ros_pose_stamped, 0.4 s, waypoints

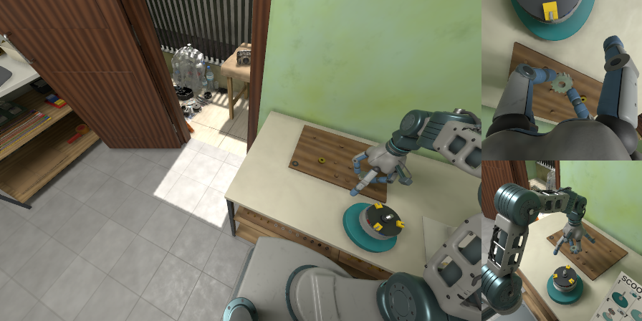R 510 -92 940, 1 0 -100, 33 94 0, 35, tips 0 -27 157, 99 0 155, 0 27 157, -109 0 150. Base. Camera 5 192 1541, 51 23 -83, 41 -91 0
pose: {position: {x: 0.5095, y: -0.0921, z: 0.9398}, orientation: {x: 0.169, y: 0.986, z: 0.001, w: 0.004}}
gripper: {position: 0.0352}
thumb: {thumb_x: 0.0000, thumb_y: -0.0270, thumb_z: 0.1570}
index: {index_x: 0.0995, index_y: 0.0000, index_z: 0.1547}
middle: {middle_x: 0.0000, middle_y: 0.0272, middle_z: 0.1572}
ring: {ring_x: -0.1090, ring_y: 0.0000, ring_z: 0.1503}
base: {forward: 0.0000, left: 0.0000, turn_left: 0.000}

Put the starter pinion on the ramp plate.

pose: {position: {x: 0.4206, y: -0.1493, z: 0.9755}, orientation: {x: 0.169, y: 0.986, z: 0.000, w: -0.001}}
gripper: {position: 0.0203}
thumb: {thumb_x: 0.0000, thumb_y: -0.0213, thumb_z: 0.1550}
index: {index_x: 0.0975, index_y: 0.0000, index_z: 0.1564}
middle: {middle_x: 0.0000, middle_y: 0.0174, middle_z: 0.1535}
ring: {ring_x: -0.1089, ring_y: 0.0000, ring_z: 0.1507}
